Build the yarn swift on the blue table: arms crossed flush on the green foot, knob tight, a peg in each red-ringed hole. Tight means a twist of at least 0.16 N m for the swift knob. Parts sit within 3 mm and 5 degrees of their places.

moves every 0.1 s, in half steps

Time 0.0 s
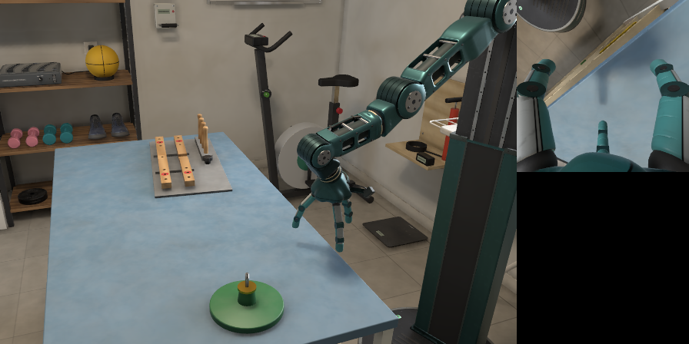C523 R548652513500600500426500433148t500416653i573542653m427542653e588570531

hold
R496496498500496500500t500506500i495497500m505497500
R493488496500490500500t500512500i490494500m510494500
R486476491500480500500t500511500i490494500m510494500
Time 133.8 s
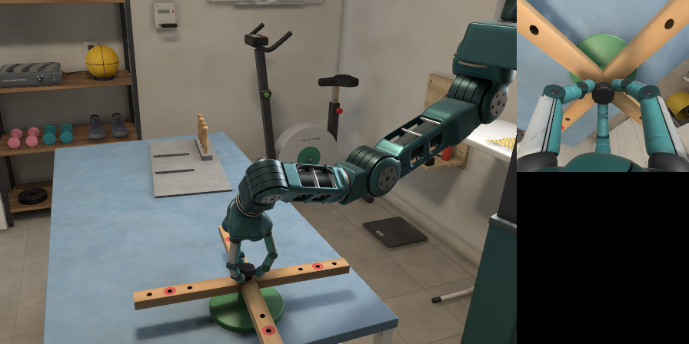C523 R497643453500600500549500413029t500477652i520511652m480511652e561594474

R501500499500494500500t500499500i501500500m499500500
R501500499500472500500t500499500i501501500m499501500
R500500500500444500500t500498500i501501500m499501500
R500500500500416500500t500498500i502501500m498501500
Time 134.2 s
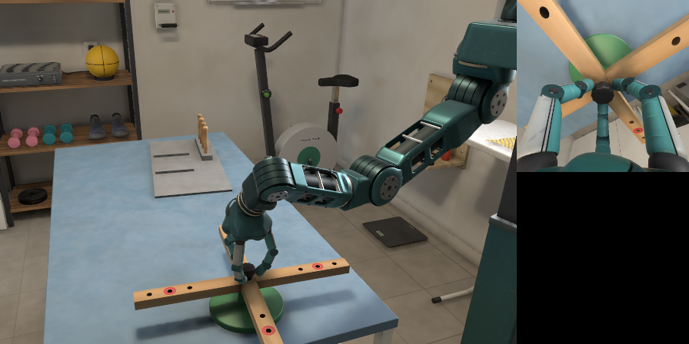C523 R497643453500600500572500430033t500475653i522513653m479512652e563600475

R500500500500398500500t500498500
R501500501500388500500
R500500503500392500500t500504500i496498500m503498500
R500500503500410500500t500505500i495497500m505497500
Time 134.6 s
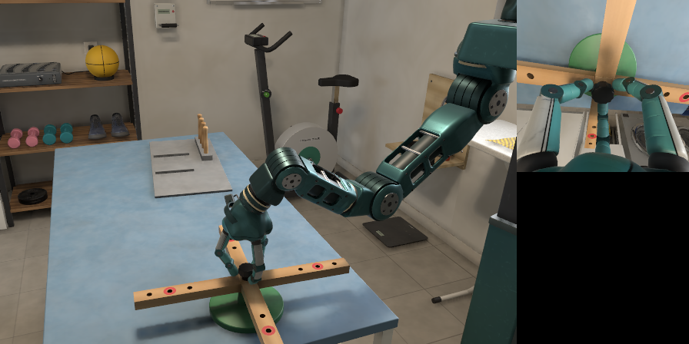C523 R497643453500600500600500502033t500475653i521512653m479512653e567613482

R499500501500438500500t500505500
R500500500500492500500t500501499i498499499m501499499
R500500500500544500500t500506497i492495496m507496496
R500502500500584500500t500511495i486492493m513492493
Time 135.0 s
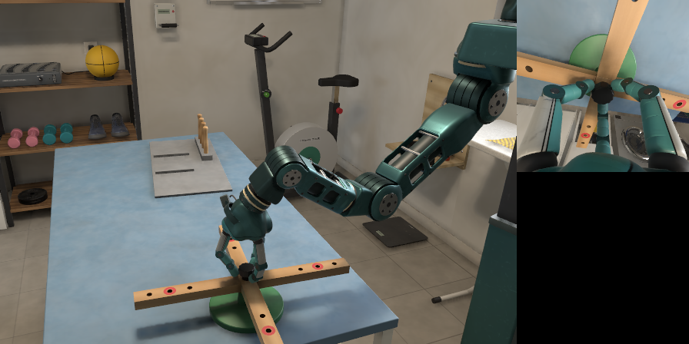C523 R497643453500600500600500497030t500477652i520512653m480511652e566614483

R500500500500604500500i487493494m512493494
R500500500500612500500t500511496i486492494m513492494
R500500500500608500500t500508497i490494496m510494496
R500498500501590501500t500502499i497498499m503498499
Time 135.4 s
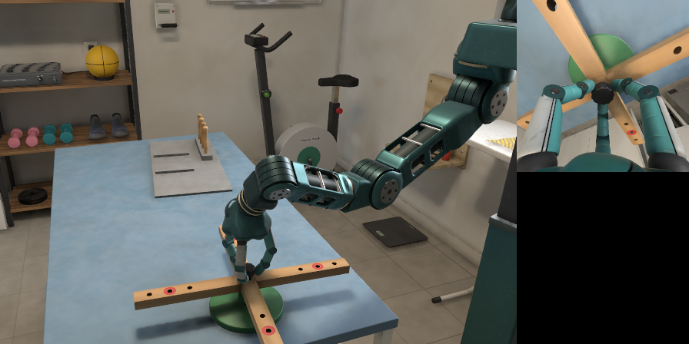C523 R497643453500600500568499427029t500477652i520511653m481511652e563603476

R500498500501562501500t500499500i501500500m499500500
R500500500500508500500t500498500i501501500m499501500
R500500500500456500500t500498500i502501500m498501500
R500500500500418500500t500498500i502501500m498501500
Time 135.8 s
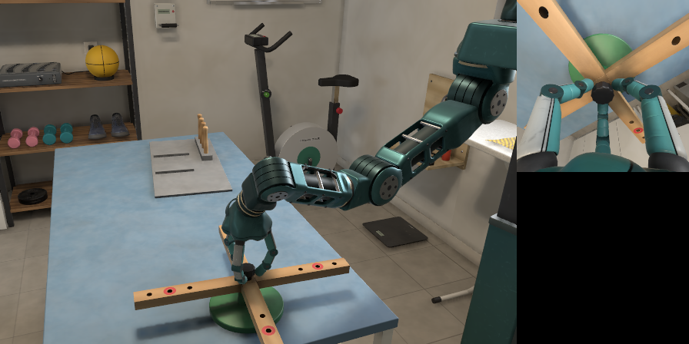C523 R497643453500600500572500430034t500474652i522513653m479512652e563600475

R501500501500396500500
R501500501500388500500i502501500
R500500503500392500500t500503500i496498500m503498500
R499500501500410500500t500505500i495497500m504498500
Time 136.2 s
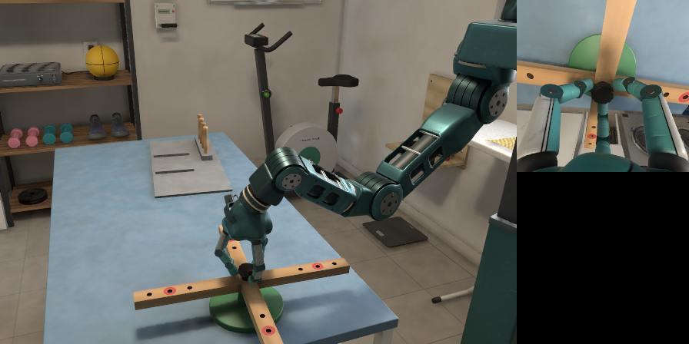C523 R497643453500600501600500502033t500475652i522512653m479512652e566613482

R499500501499440501500t500505500m504498500
R500500500499492501500t500501500i497499499m501499500
R500500500500544500500t500505497i491495495m508496496
R501502499500584497500t500509496i487492493m513493494
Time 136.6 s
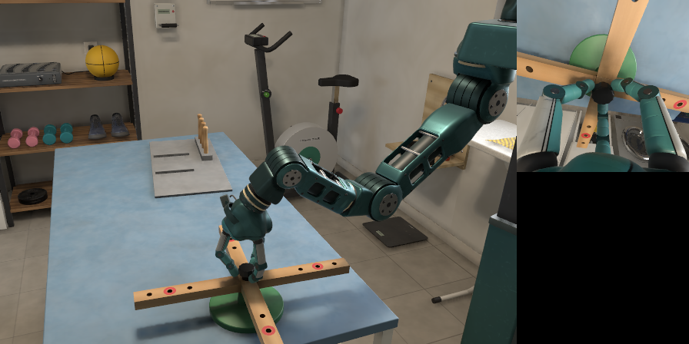C523 R497643453500600500600500496030t500477652i520511653m480511652e567614483

R501500499500604500500i487492493m513493493
R501500499501612501500t500510496i486492493m514492493
R500500500501608501500t500508497i489494495m510494495
R500498500501592501500t500502499i497498499m503498499
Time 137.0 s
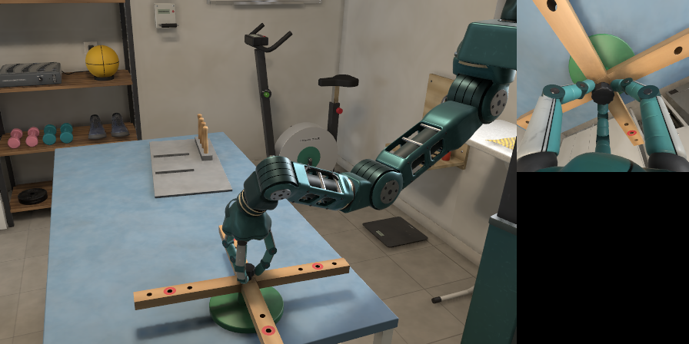C523 R497643453500600500568500427029t500477652i520511652m481511652e564603476

R500498500500562500500t500499500i501500500m499500500
R500498500501508499500t500498500i501501500m499501500
R500500500501456499500t500498500i502501500m498501500
R501500499500416500500t500497500i502501500m498501500
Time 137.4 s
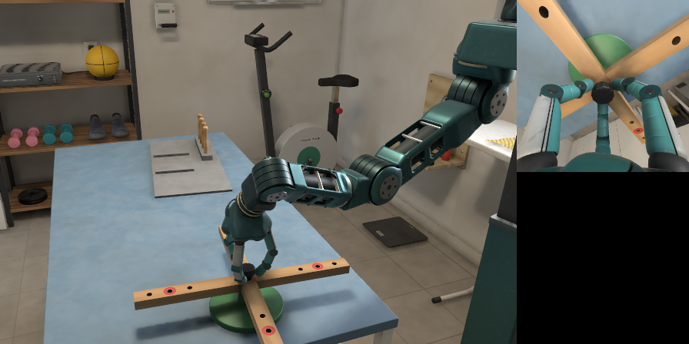C523 R497643453501600500572500430034t500474652i522513653m479512652e563600475

R501500501500396500500t500498500
R500500503500390500500
R500500503500394500500t500503500i496498500m503498500
R500500503499410501500t500504500i495497499m504498500
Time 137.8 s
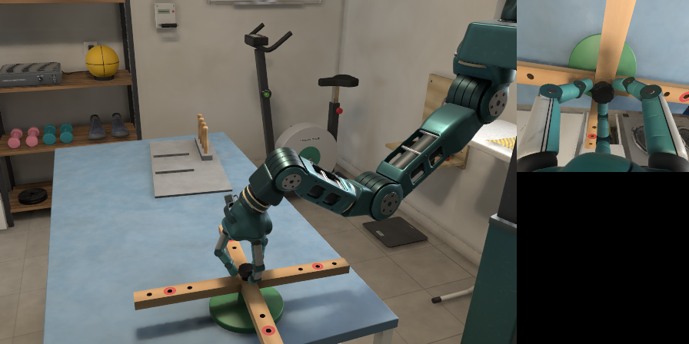C523 R497643453500600501600500502034t500474652i522512653m479512652e566613482

R499500501499438501500t500504500m504498500
R500500500500492500500t500504500i499499499m501500500
R500500500500544500500t500503499i494497498m505497498
R500500500499582499500t500507497i489493495m511494495
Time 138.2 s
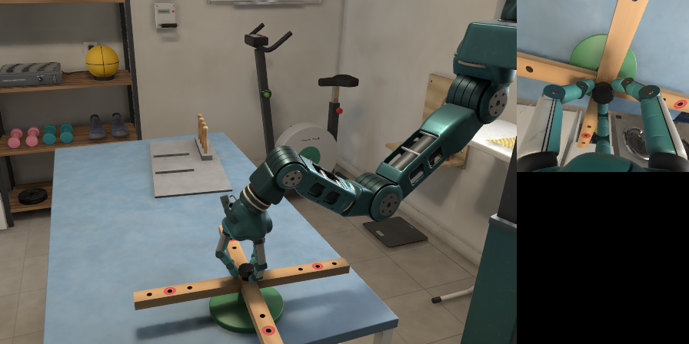C523 R497643453500600500600500496030t500476653i520512653m480512653e567614483

R500502500500604500500t500508496i487492494m513493494
R500500500500612500500t500509496i487493494m513493494
R500500500501608501500t500506498i490494496m509495496
R500500500503592500500t500502500i497499499m503499499
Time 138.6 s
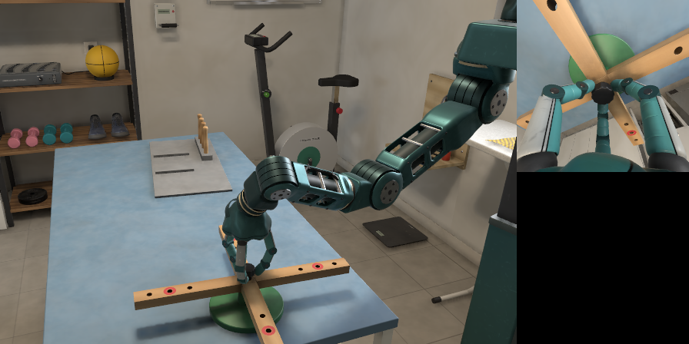C523 R497643453500600500568500427029t500477652i520511652m481511652e564603476

R500498500501564499500t500499500i501500500m499500500
R500500500500508500500t500499500i502501500m499501500
R500500500500456500500t500498500i502501500m498501500
R500500500500418500500t500498500i502501500m498501500
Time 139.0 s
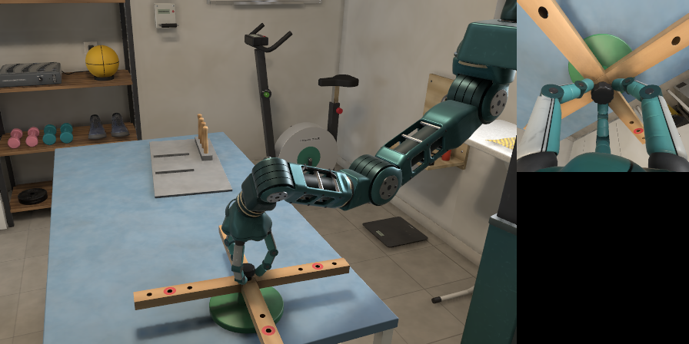C523 R497643453501600500572500430034t500474653i522513653m479512652e563600475

R501500501500396500500t500498500i502501500m498501500
R501500501500388500500
R499500501499392501500t500504500i497498500m503498500
R499500501499410501500t500505500i495497500m504497500
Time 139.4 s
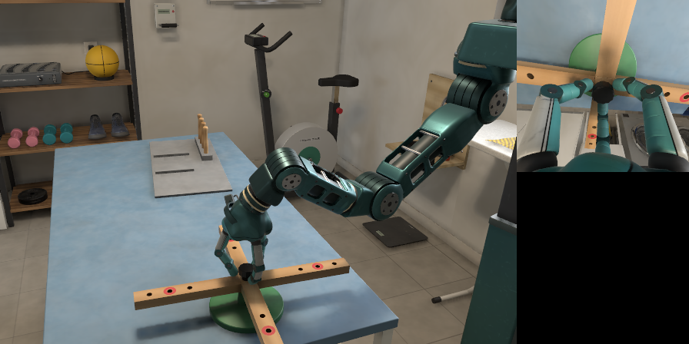C523 R497643453500600500600500502034t500475653i522513653m479512653e566613482

R500500503500438500500t500505500
R500500500500492500500t500501500i500500499m502499500
R500500500499544499500t500505498i494496497m507496497
R501500499499584499500t500508496i489494494m512493494
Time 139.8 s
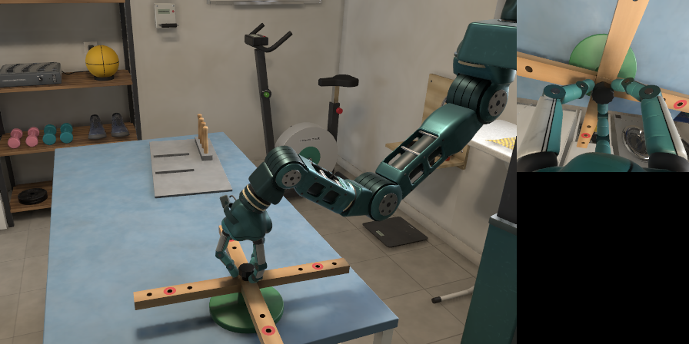C523 R497643453501600500600499496030t500477653i520512652m480511653e566614483

R500500500500604500500t500510496i487493495m512493494
R500500500501612501500i488493495
R500500500501608501500t500511496i487492494m512493494
R501500501503590500500t500512495i485491493m514492493
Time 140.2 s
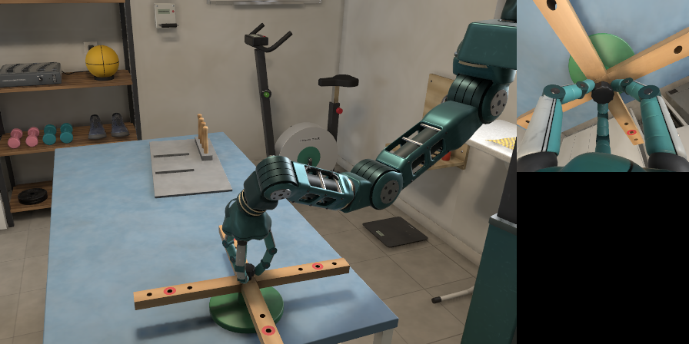C523 R497643453500600500568500427028t500477652i520511652m481511652e564603476

R501500501503568500500t500514494i484491492m515491492
R501500501500538500500t500513494
hold
R501500501500504500500
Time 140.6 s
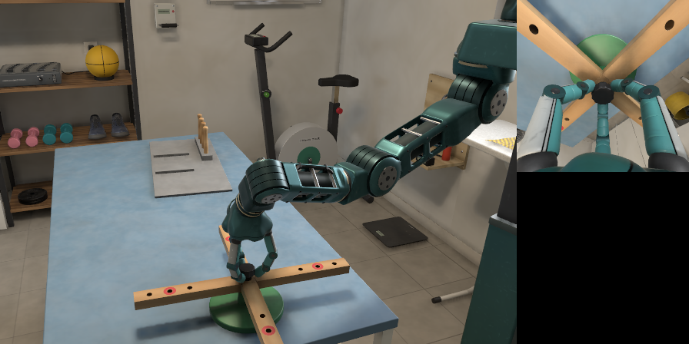C523 R497643453500600500550500413028t500478652i519511652m481511652e561594474

hold
hold
R500500500t500509496i489493495m511493495
R500500500500498500500t500503499i497498499m503498499
R500500500500486500500t500499500i501500500m499500500
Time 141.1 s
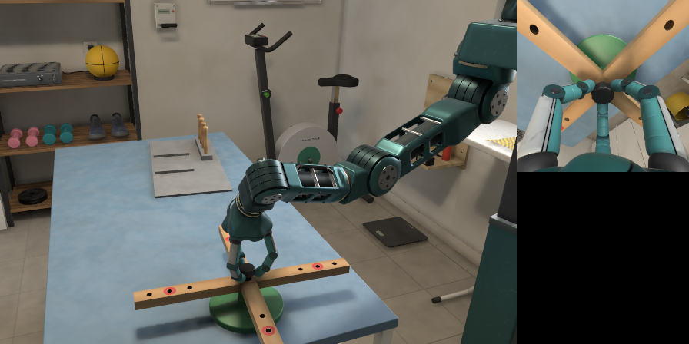C523 R497643453500600500551500414029t500477652i519511652m480511652e561594474

R500502500500468500500t500499500i501501500m499501500
R500502500500442500500t500498500i501501500m499501500
R500502500500420500500t500498500i502501500m498501500
R500500500500412500500t500498500
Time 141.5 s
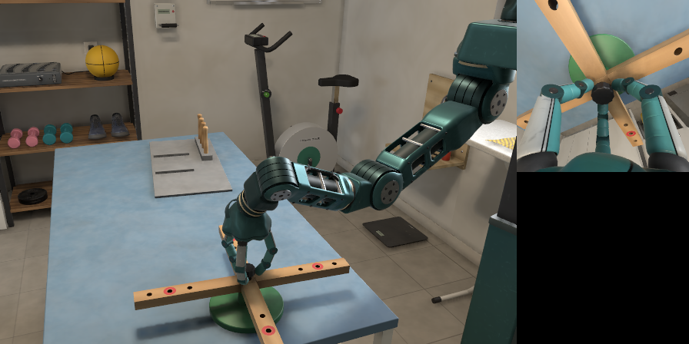C523 R497643453500600500580500440034t500474652i522512653m479512652e564605476

R501498501500410500500
R501500501500410500500m499501500
R499500501500412500500t500503500i497499500m502499500
R499500501500430500500t500505500i496497500m504498500
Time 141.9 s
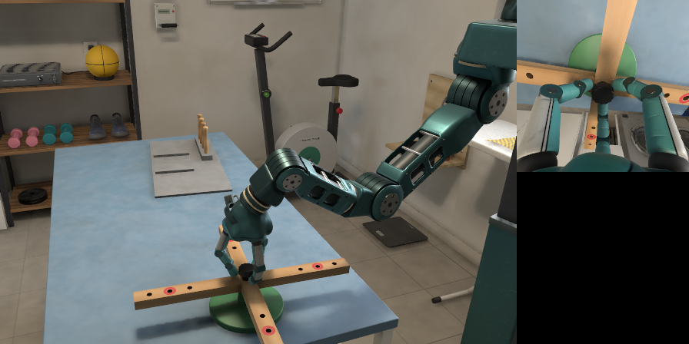C523 R497643453500600501600500502036t500474652i522513652m477513652e567614483

R501500501497456500500t500505500
R501500501497502500500t500502500i500500499m504497500
R500500500500546500500t500504498i495497498m505497498
R501500499501582499500t500511495i487492493m513492493
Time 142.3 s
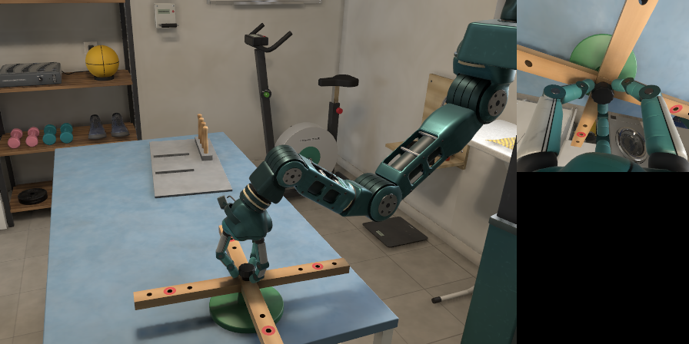C523 R497643453500600500600500506031t500476653i521512652m480512653e567614483

R500500500500600500500t500515494i482490492m516490491
R500500500500590500500t500515494i482490491m516490491
R501500501501570501500t500516493i480488490m517490491
R500500500501542501500t500517492i478487488m520488489
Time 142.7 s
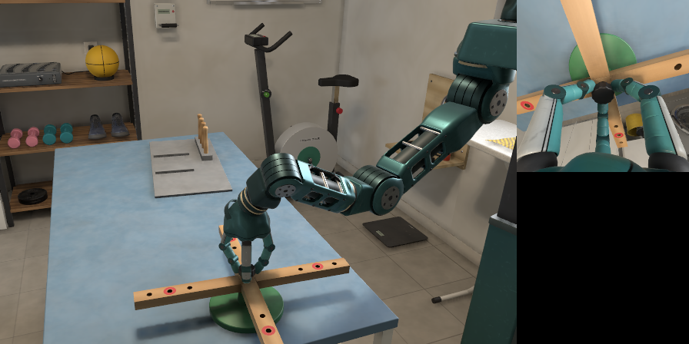C523 R497643453500600500584500446028t500478652i519511652m481511652e565607477

Rt500518491i478487487m521488488
R501500501
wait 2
Rt500513494i483490491m516491491
Rt500505499i494496498m506497498
Rt500499500i501500500m499500500
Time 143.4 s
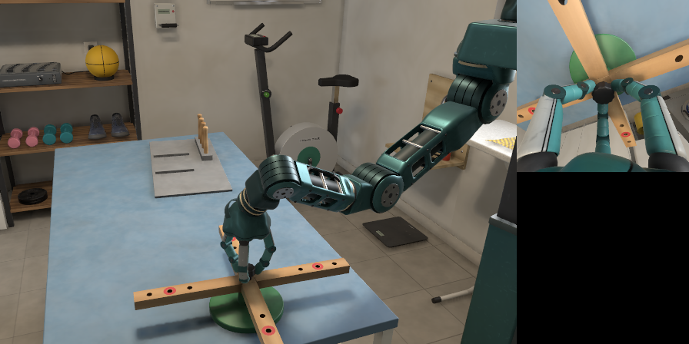C523 R497643453500600500581500441029t500477652i520512652m481511652e564605477

Rt500499500
Rt500498500i501501500m499501500
Ri502501500m499501500
Rt500496500i504502500m496502500
Rt500495500m495503500
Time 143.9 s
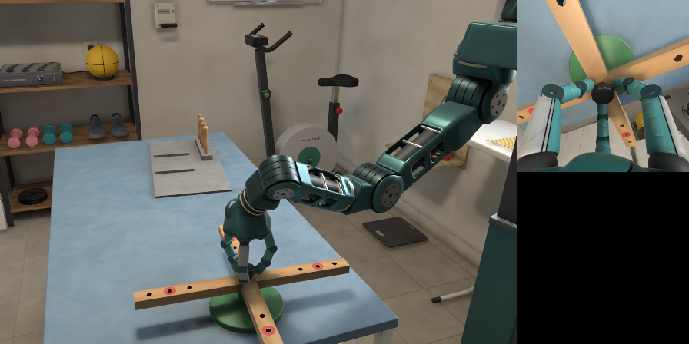C523 R497643453500600500580500440035t500474653i522513652m478513652e564605477

Rt500496500m496502500
R500498500m498501500
R500486500
R500470500t500503500i498499500m502499500
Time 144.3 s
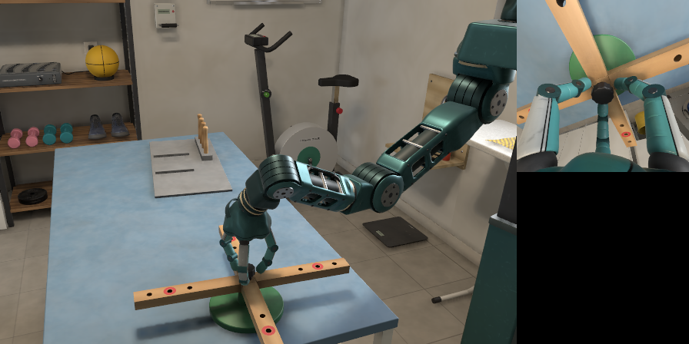C523 R497642453500600500580500440042t500471653i525514652m475515652e564605477

R501446507500498500500t500505500i496498500m504498500
R502434520501494499500
R503452555500484500500t500503499i497498499m503498499
R506482591499476499500t500507497i491495496m509495496
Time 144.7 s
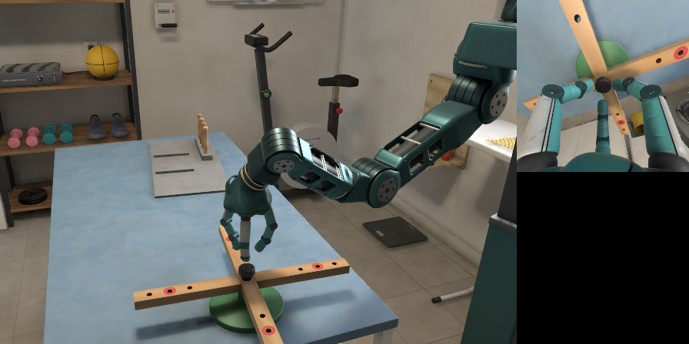C523 R498631458499600500583501445033t500475652i521512652m478513652e563604479

R510500609500472497500t500501500i499500500m501499500
R509502612501472499500t500499501
R510502609500476500500i504502502
R511500608500480500500m498501501
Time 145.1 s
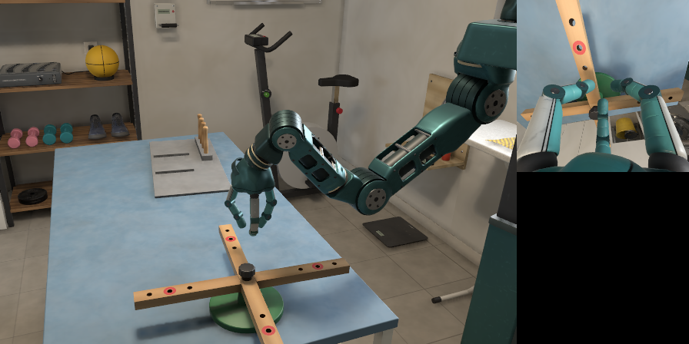C523 R500631482500600500593500462030t500477652i520511652m480512652e563616493

R515500607501488499500t500499500
R518500607
R521500607500506500500
R525500605500512500500
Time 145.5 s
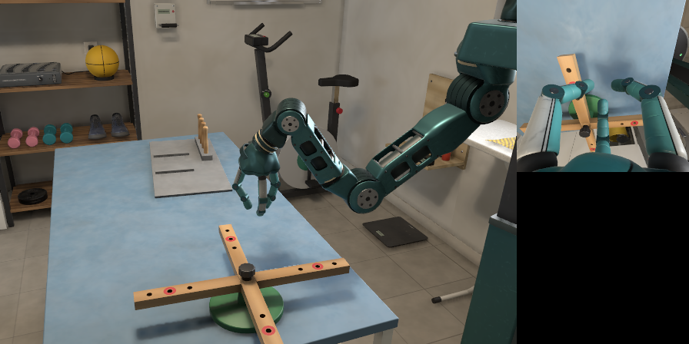C523 R503631505500600500594500466032t500476652i521512652m479512652e564621506

R527500604500518500500
R527500604501520499500
R528500606501522499500
R528500606501522499500
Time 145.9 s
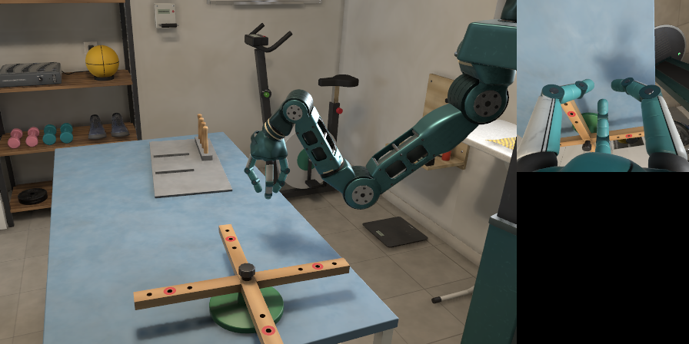C523 R509631527500600500588500453032t500476652i521512652m479512652e566625519

R527500604500522500500
R527498604500522500500
R527498604501522499500
R528500603501522499500
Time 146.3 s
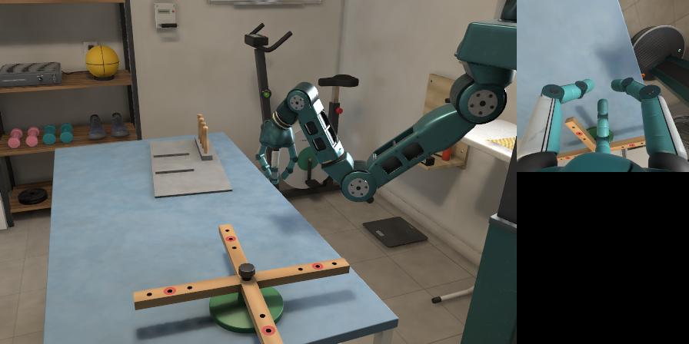C523 R515630550500600500579500439032t500476652i521512652m479512652e568625531

R530498604500524500500
R532494604500526500500
R534490603503530500500
R537490600503532500500
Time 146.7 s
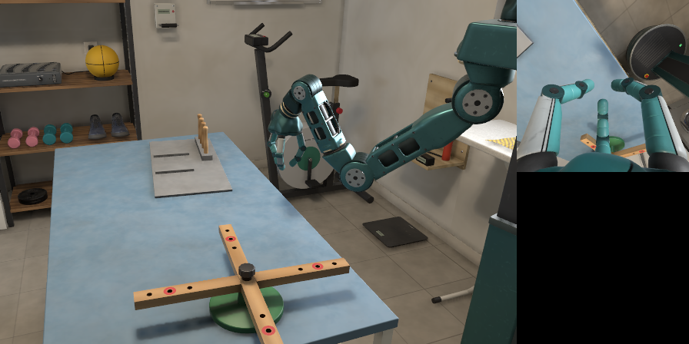C523 R522629572500600500566500425032t500476652i521512652m479512652e570624543

R540486597500534500500
R540482595500536500500
R540482592501536499500
R541482587501536499500
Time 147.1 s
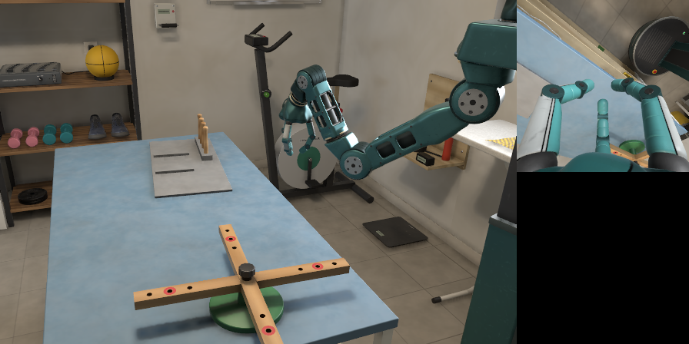C523 R531626593500600500544500410032t500476652i521512652m479512652e573620555

R539480582501534501500
R536482576501530501500
R527488557501522499500
R516492534501514499500
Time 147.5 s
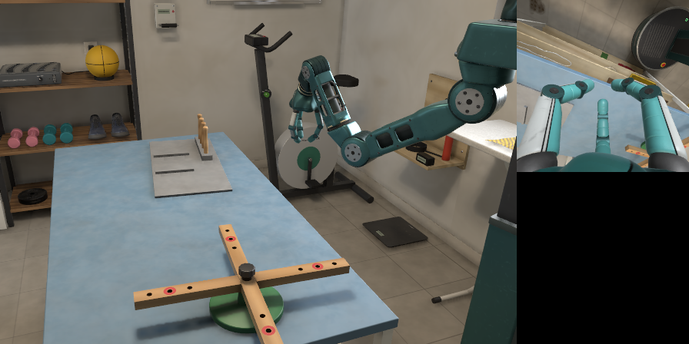C523 R538623608500600500523500403032t500476652i521512652m479512652e575615564

R507496516
hold
hold
hold
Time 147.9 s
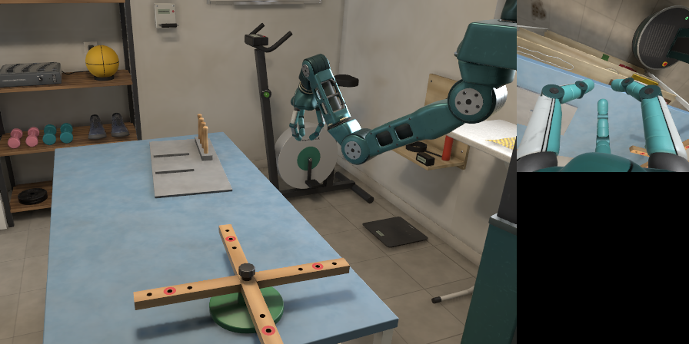C523 R539622610500600500521500402032t500476652i521512652m479512652e575614565

B500500495
B500500482
R503500500 B500500464
R504500502500502500500 B500500448
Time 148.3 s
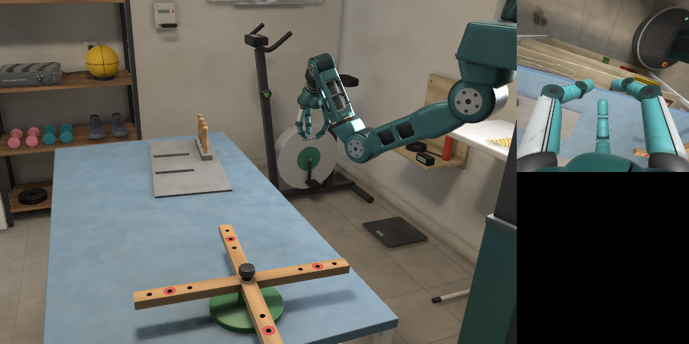C523 R547622617501600500514500401032t500476652i521512652m479512652e578614568

R504500504 B500500439
R503498503 B500500437
B500500443
B500500456
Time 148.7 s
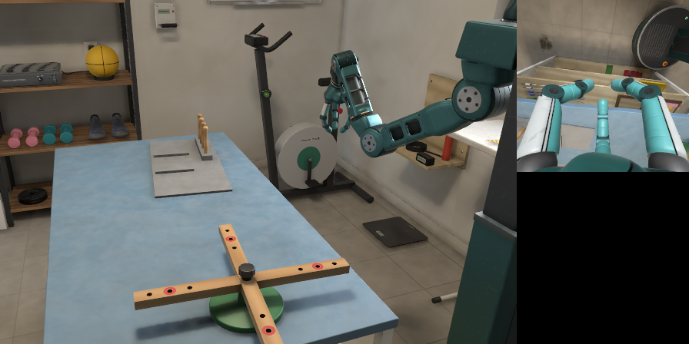C523 R569622632500600500495500400032t500476652i521512652m479512652e591614578

B500500475
R496500498 B502500492
R494500497 B508500501
B517500502
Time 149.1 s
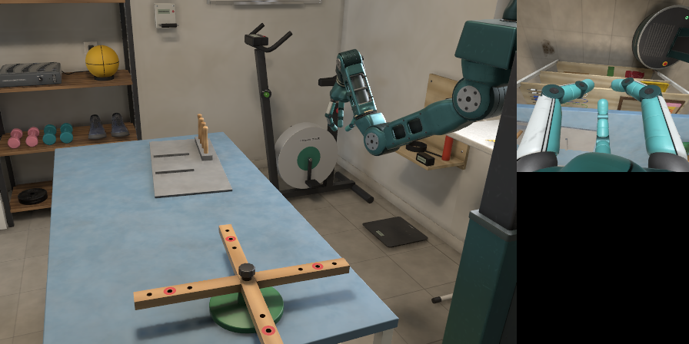C523 R572621635500600501493501400032t500476652i521512652m479512652e594614581

R498504504 B526500501
B535500501
B544500501
B551500501
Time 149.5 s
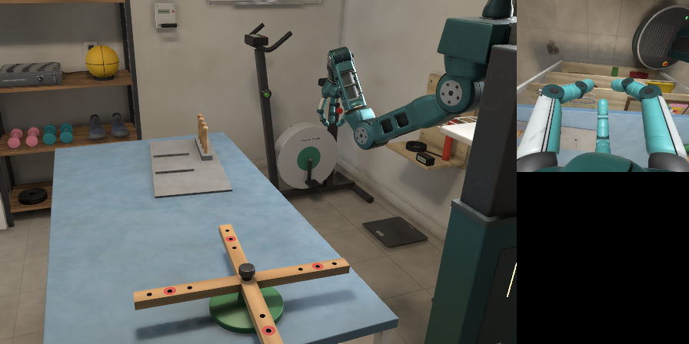C523 R566622651500600500493501400032t500476652i521512652m479512652e589614594

B557500500
B563500500
B567500500
B568500501
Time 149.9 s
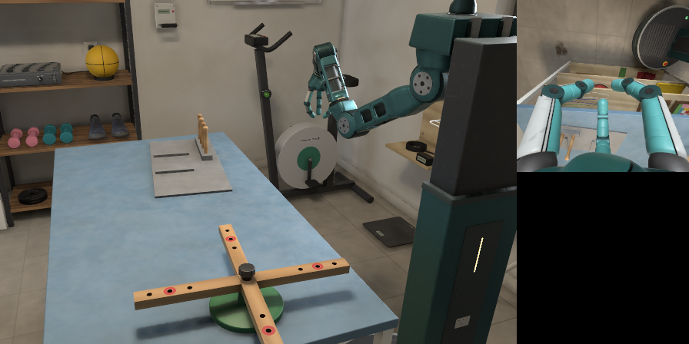C523 R556622676500600500493500400032t500476652i521512652m479512652e580614619

B570500501
B570500500
B569500500
B566500500
